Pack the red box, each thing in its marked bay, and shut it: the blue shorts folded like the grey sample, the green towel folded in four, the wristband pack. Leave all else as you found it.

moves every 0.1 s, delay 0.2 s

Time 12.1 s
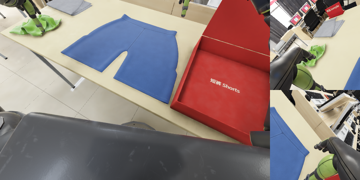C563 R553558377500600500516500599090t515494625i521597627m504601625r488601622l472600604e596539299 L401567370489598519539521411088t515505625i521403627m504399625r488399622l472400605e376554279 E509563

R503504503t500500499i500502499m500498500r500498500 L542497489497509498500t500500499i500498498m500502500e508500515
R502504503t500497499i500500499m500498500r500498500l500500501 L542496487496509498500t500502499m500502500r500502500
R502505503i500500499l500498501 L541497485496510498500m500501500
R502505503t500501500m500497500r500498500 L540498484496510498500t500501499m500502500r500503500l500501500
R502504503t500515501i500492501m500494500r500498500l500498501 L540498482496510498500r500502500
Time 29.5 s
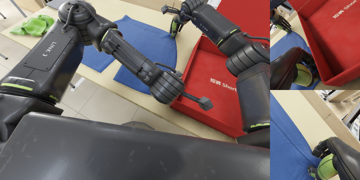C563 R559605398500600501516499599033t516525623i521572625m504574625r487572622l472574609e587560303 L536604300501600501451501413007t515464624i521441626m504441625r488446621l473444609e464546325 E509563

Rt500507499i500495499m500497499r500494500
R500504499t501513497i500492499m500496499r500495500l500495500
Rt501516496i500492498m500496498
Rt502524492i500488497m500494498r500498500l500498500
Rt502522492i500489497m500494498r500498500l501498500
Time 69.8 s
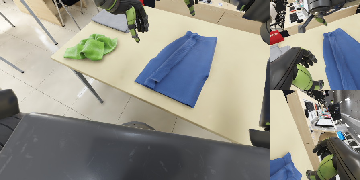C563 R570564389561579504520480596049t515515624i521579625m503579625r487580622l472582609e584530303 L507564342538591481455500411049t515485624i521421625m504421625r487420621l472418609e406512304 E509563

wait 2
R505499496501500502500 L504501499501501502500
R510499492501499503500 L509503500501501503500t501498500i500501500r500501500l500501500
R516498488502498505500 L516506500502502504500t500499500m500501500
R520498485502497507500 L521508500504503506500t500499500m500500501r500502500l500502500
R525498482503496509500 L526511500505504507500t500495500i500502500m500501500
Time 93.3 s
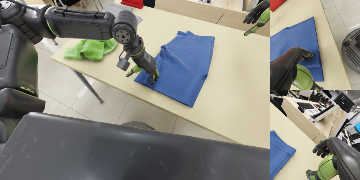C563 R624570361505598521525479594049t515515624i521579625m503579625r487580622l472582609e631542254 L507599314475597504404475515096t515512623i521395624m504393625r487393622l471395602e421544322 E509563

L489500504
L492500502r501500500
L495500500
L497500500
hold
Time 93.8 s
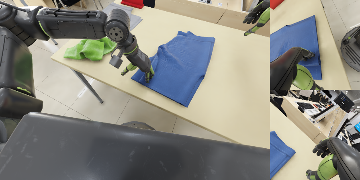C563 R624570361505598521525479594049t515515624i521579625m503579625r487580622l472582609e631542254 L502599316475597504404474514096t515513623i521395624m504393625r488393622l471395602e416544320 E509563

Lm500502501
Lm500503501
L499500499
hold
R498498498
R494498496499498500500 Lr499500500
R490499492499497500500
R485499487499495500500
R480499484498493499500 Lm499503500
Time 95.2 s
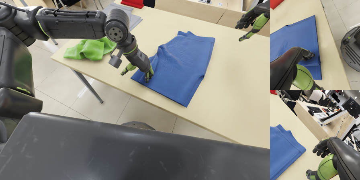C563 R612571352503598518511482598049t515515624i521579625m503579625r487580622l472582609e633542249 L502599316475597504404474514096t515513623i521395624m503394625r487393622l471395602e416544320 E509563

R472504480497491500500 Lr501500500
R472504480497490500500 Lm501502500
R472505480497490500500
R472505481497491500500
R472505481497491500500 Lm500501501
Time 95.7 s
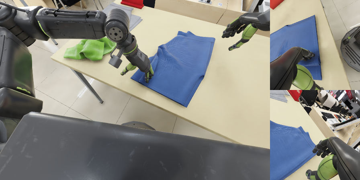C563 R598573342501599514495487599049t515515624i521579625m503579625r487580622l472582609e634543245 L502599317475597504404474514096t515513623i521395624m503394625r488393622l471395602e416544320 E509563

R473506481498490500500
R472507481498490500500 Lr499500500
R471507481497490500500
R469508481497489500500
R468510481498489499500e499498505
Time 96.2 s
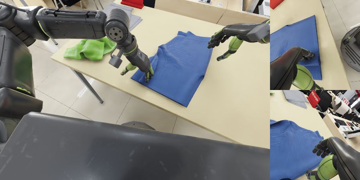C563 R582577331499600509476491597049t515515624i521579625m503579625r487580622l472582609e634544244 L502599317475597504404474514096t515513623i521395624m504394626r488393622l471395602e416544320 E509563

R468511481498489499500e499496506 Lm501500500
R468512481498489499500
R469514481498489499500
R472516483498489499500 Lr501500500
R475517485498489500500
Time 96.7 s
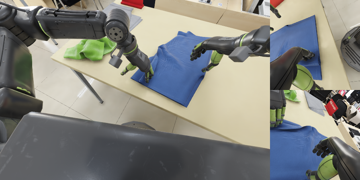C563 R567582322499600504458496591049t515515624i521579625m503579625r487580622l472582609e634543247 L502599317475597504404474514096t515513623i521395624m504394626r487393622l471395602e416544320 E509563

R479519488498489500500 Lr500501500
R484520490498490499500
R489520493
R493519496500498500500
R496516497
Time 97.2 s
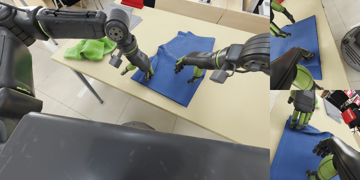C563 R553594314500600500439500579049t515515624i521579625m503579625r487580622l472582609e632546254 L502599317475597504404474514096t515513623i521395624m504394625r488393622l471395602e416544320 E509563

R498511498 Lr500499500
R499505499
hold
hold
Lm500499500
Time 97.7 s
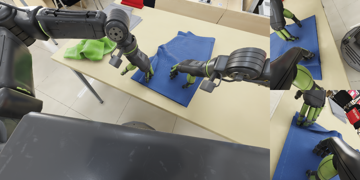C563 R551601312500600500438500578049t515515624i521579625m503579625r487580622l472582609e632549255 L502599317475597504404474514096t515513623i521395624m504394625r488393621l471395602e416544320 E509563

Lr500501500
hold
R500499500
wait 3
R500500499
R500502499
R499504499
R499504500
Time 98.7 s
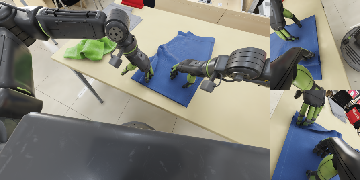C563 R552601312500600500438500578049t515515624i521579625m503579625r487580622l472582609e632549254 L502599317475597504404474514096t515513623i521395624m504394625r488393621l471395602e416544320 E509563

R499504500
R499504499
R499504499i500501500m501501500
hold
hold
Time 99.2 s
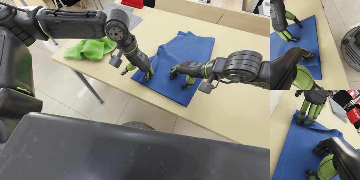C563 R552603313500600500438500578049t515514624i521578625m504579625r487580622l472582609e632550255 L502599317475597504404474514096t515513623i521395624m504394625r488393621l471395602e416544321 E509563

hold
Ri500502500
Rm500502501
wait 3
Ri500502501 L499500500
L497500501
Ri500503501m500502501 L494500502
Ri500503500 L491500503m500501500
Rm500502501 L489500505
L487500506
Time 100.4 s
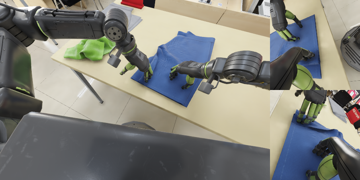C563 R552603313500600501438500578050t515514624i521579626m504579625r487580622l472582609e632550255 L501599317475597504404474514096t515513623i521395624m504392625r488393621l471395602e415544320 E509563

Ri500503500 L488500505m500502500
L488500505
Rm501503501 L488500505m500503501
L488500505499500501500
L489501505
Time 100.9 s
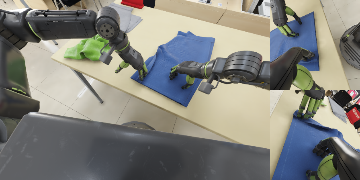C563 R552603313500600501438500578050t515514624i521579625m504579625r487580622l472582609e632550255 L495599320475597504404475514096t515513623i521395624m504393625r488393621l471395602e410545318 E509563

L489501505
L489500505
L491499504i501499499
L494500502
Rm500503500 L498500501500501500500m500499499
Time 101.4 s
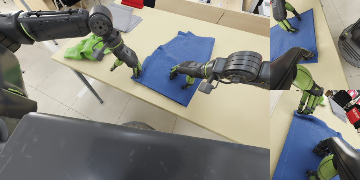C563 R552603313500600501438500578050t515514624i521580625m504579625r487580622l472582609e632550255 L489599322474597503405474515096t515513623i521395624m504395626r488393621l471395602e405546315 E509563

Li500497499m500499500
hold
Ri500502500
hold
hold
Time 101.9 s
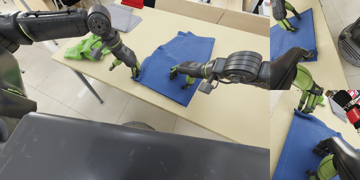C563 R552603313500600501438500578050t515514624i521580625m504580625r487580622l472582609e632550255 L488599323474597503405474515096t515513623i521396625m504394626r488393621l471395602e404546314 E509563

Rm499502501 L497499501
L495499502501500500500
L492499503
Rm500502501 L490499504
Rt501500500 L489498505500499500500
Ri501501500 L489497506
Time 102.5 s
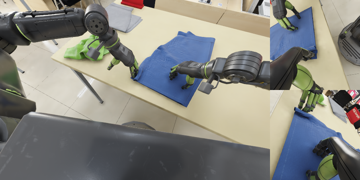C563 R552603313500600500438500578050t515514624i521580625m504580625r487580622l472582609e632550255 L486599324474597504405474515096t515513623i521395625m504394626r488393621l471395602e403546313 E509563

Rm500502501 L489496505
R500503499 L490494505
Rt501501501 L491491505
L492489504
L492487504
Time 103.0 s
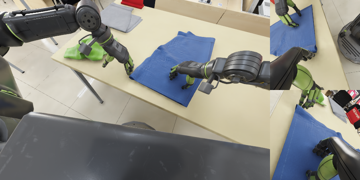C563 R552603313500600501438500578050t515514624i521579625m504580625r487580622l472582609e632550255 L480597327474597504404474514096t515513623i521395625m504394626r488393621l471395602e399546310 E509563

R500504499 L492486503
Rt501500500i500501501 L494486503
L496488502
L497491502
R500503499i500501500 L498493501
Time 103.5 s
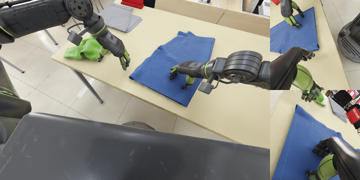C563 R552603313500600500438500578050t515515625i521579626m504580625r487580622l472582609e632550255 L477590329475597504404474514096t515513623i521395625m504394626r488393621l471395602e396544308 E509563

hold
R500504499m501501501
Rt501500499
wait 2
Ri499501500
Rm500502500
L500500501
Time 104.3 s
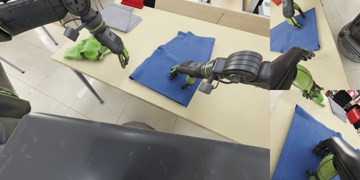C563 R552603313500600501438499578050t515514624i521579626m504579626r487580622l472582609e632550255 L476588329474597504404474514096t515513623i521395625m504394626r488393621l471395602e396543308 E509563

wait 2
Rt500500501
Ri500501499m500501501
Lt500499501i499500500m500501500r500501500l500501501
R500500499 L501497502500499499500i499500500
R500496499 L503493505500496498500t500497501i500502501m500503500r500503500l501502501
R499490499 L504489508500494497500t500494502i500504501m500502500e499494499
R499484499i500499501 L505486511500492496500i500503501m500503500r500504500
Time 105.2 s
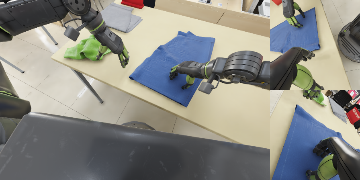C563 R552603313500600500438500578050t515515625i521580625m504580626r487580622l472582609e632550255 L476588329475597504404474514096t515512623i521395625m504395626r488394621l471396603e396543308 E509563

R500481500 L506487514500489495500t500494502m500501500l500502501
R500481500500501500500m500499499 L507490517501487494500t500499500m500502500r500503500l500499500
R501483502500503500500 L507493518501486495500t500498500i500503500m500504500r500503500l500501501
R501484504501503501500 L506496518502486496500i500502500r500505500l500504502
R503486507501504501500 L506497518502486497500t500498500i500503500m500504500l500504502
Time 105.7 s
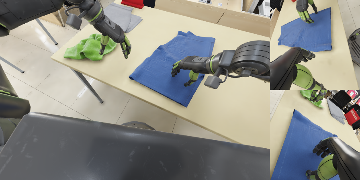C563 R552596313500600500438500579050t515514625i521579626m504580626r487580622l472582609e632547254 L480582336482598500402482496092t515505625i521399626m504398626r488399621l472398604e396541308 E509563

R505487509501504500500 L506497519502486497500i500503500m500504500r500505500
R506487512501504500500 L505497520502486497500m500504500
R507487515501504501500 L503498520502486497500t500504500i501503500m500505500r500504500l500503502
R507488517501504501500 L502498520503486497500t500505499m500505500l500506503
R508488520501503500500 L503498520503486496500i500502499m500505500r500504500l500507503e502496501
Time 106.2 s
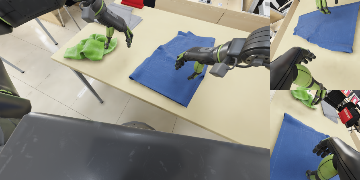C563 R553589316499600501443499582050t515514625i521579626m504579625r487580622l472582609e632545255 L483580346488599499404489473085t515504625i520404626m504404626r488405621l472401605e398541309 E509563

R510489523501503500500 L502498520502486496500i500502500m500504500
R511490525501504501500 L501498520502486497500i500503500m500505500r500505500l500504501
R512491528502504501500e497494507 L500498521502486497500i500504500
R513491530502504500500e496496510 L499498522502486497500m500505500r500505500l500504500
R515492532501504500500e496498511 L499498522503486497500i500503500
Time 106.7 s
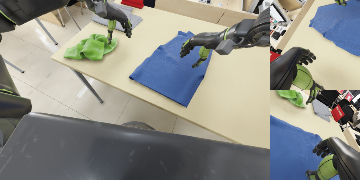C563 R559583329498600503450497587050t515514625i521579626m504579625r487580622l472582609e631543258 L485580358495600501416497446083t515508624i521408626m504411626r488411621l472409609e400540310 E509563

R516494534501504501500 L499498522503486497500i500504500m500504500r500504500l500504500
R517494537502504501500 L498500523502486496500i500504500
R517495539502504500500 L497499523502487496500i500504500m500504500r499503500l500503500
R515497536501503500500 L497499520502488497500i500504500
R514498532501503500500 L497499517502489498500i500504500r500502500l500502500
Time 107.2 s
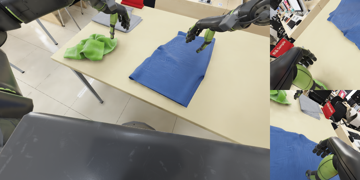C563 R567579348497600505457494590050t515514625i521579626m504579625r487580622l472582609e627542265 L485579371501600504433504425077t515508624i521414626m504417626r488417621l472415609e403540312 E509563

R511498524 L498499513502492499500i500504500
R507498516501502500500 L499499509501494499500t500489502i500503500m500503499
R504498508 L499499504t500497500m500501500r500501500
Lt500489500
Lt500492499m500499500
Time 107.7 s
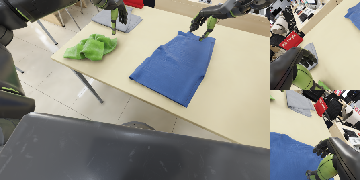C563 R574579363497600506461493592050t515514625i521579626m504579625r487580622l472582609e623543273 L484579380504600507448508415070t515506625i521420626m504421625r488419621l472418609e405540314 E509563

R499499499 Lt500490500
Lt500490500
Lt500491500i500505499m500502500
Lt500499500i500500499m499500500
Lt500497500i500501500
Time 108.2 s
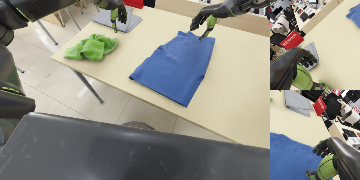C563 R575579364497600506461493592050t515514625i521579626m504579625r487580622l472582609e623543273 L484579381504600508449509415057t515493625i521421626m504421625r488420621l472418609e405540314 E509563

Li500497500m500499500
hold
R500499499 Li500499500
hold
B501499497
B505495486
L500499499 B512489469
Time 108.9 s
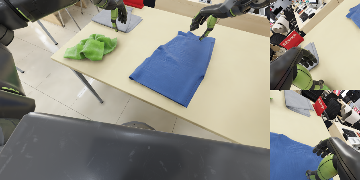C563 R575579364497600506461493592050t515514625i521579626m504579625r487580622l472582609e623543273 L484579381504600507449509415049t515486625i521421625m504421625r488420621l472418609e405540314 E509563

B518482452
B522477441
B524475436
B523477438
B520480446
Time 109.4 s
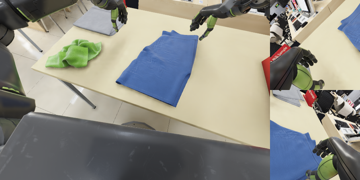C563 R575579364497600506461493592050t515514625i521579626m504579625r487580622l472582609e624543274 L484579381505600507448509415049t515486625i521421625m504421625r488420621l472418609e406540314 E509563

B515485459
B508492476
hold
hold
hold
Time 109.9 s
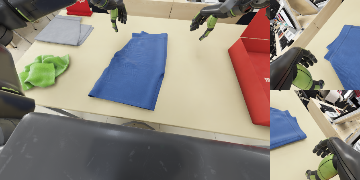C563 R575579364496600506461493592050t515514625i521579626m504579625r487580622l472582609e623542272 L483579380504600507449508415049t515486625i521421625m504421625r488420621l472418609e405540314 E509563

hold
hold
hold
hold
hold
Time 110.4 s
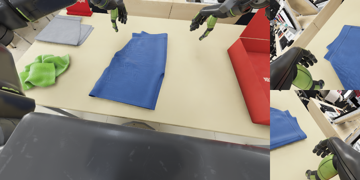C563 R575579364497600506461493592050t515514625i521579626m504579625r487580622l472582609e623543273 L484579381504600507448509415049t515486625i521421625m504421625r488420621l472418609e405540314 E509563

hold
hold
L504501504499499500500
L509504509499498500500
L514507514498497501500
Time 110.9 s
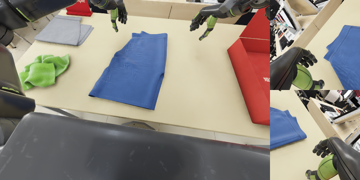C563 R575579364497600506461493592050t515514625i521579626m504579625r487580622l472582609e623543273 L484579381504600508449509415049t515486625i521421625m504421625r488420621l472418609e405540314 E509563

L517510517498496501500
L518512516498495501500
L516514515498495502500
L515515514498495502500
L514516512498495501500
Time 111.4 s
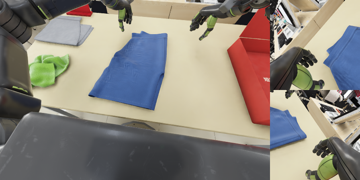C563 R575579364497600506461493592050t515514625i521579626m504579625r487580622l472582609e623543273 L491584388502600504454505411049t515486625i521421625m504421625r488420621l472418609e416542320 E509563

L512517510498496500500
L511519509499497500500
L510521507
L509522505e515508503
L506518503500500500500
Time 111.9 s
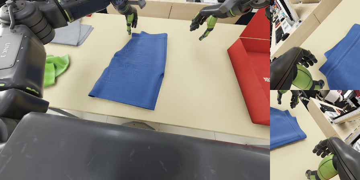C563 R575579364497600506461493592050t515514625i521579626m504579625r487580622l472582609e623543273 L499593395500600500461500408049t515486625i521421625m504421625r488420621l472418609e429546324 E509563

L503511501
L501505500
hold
hold
L499499499
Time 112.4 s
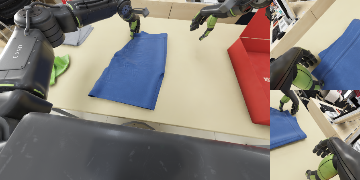C563 R575579364497600506461493592050t515514625i521579626m504579625r487580622l472582609e623543273 L502602397500600500461500408049t515486625i521421625m504421625r488420621l472418609e433549325 E509563

Lt500500499
hold
L499501499
L499502499t499500500
L499503499
L499503499
hold
L499504499
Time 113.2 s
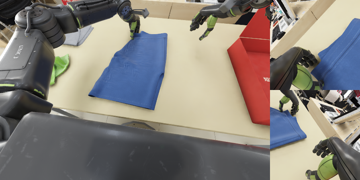C563 R575579364497600506461493592050t515514625i521579626m504579625r487580622l472582609e623543273 L502602397500600500461500408050t515486624i521421625m504421625r488420621l472418609e433549326 E509563

hold
hold
hold
Lt500500501
hold
L498503499
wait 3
Lt500498500i500501500r500506500l500506500
Lt501491499i500504500m500502500
Lt500497499i500501500m500501500
Lt501488499i500505500m500503500r500502500l500502500
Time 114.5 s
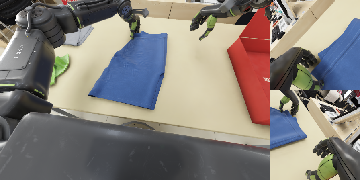C563 R575579364497600506461493592050t515514625i521579626m504579625r487580622l472582609e623543274 L502602397500600499461500408049t515485625i521421625m504421625r488423621l472421609e434549326 E509563

L499503500t500498500i500501500m500501500r500502500l500502500
Lt501488498i500506499m500503499r500502500l500502500
Lt500498500i500501500m500501500r500503500l500503500
Lt501489499i500505500m500503500
Lt500501501i500499501m500499501r500502500
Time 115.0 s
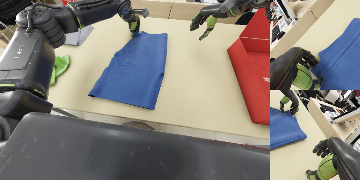C563 R575579364497600506461493592050t515514625i521579626m504579625r487580622l472582609e623543274 L502602397500600499461499408037t515478623i521427625m504425625r488428621l472426609e434549326 E509563

L499503499t501491499i500505500m500502500r500502500l500502500
Lt500501501i500502500m500505500r500501500l500501500
Lm500505500
Lt500499500i500501500m499500500r500503500l500503500
Lt500492498i500505499m500500499r500504500l500504500
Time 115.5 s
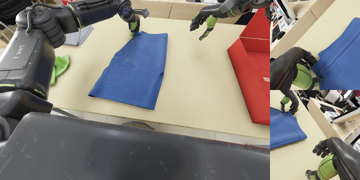C563 R575579364497600506461493592050t515514625i521579626m504579625r487580622l472582609e623543274 L502602397500600500461500408029t515474624i521431625m504428625r488431621l472428609e434549326 E509563

Lt501483496i500510498m500503499
Lt502474491i500514496m500507498
Lt503471488i499515495m500509498r500501500l500502500
L499502499i499512496m500508498r500503500l500503500
Lt502487494i499510497r500504500l500504500
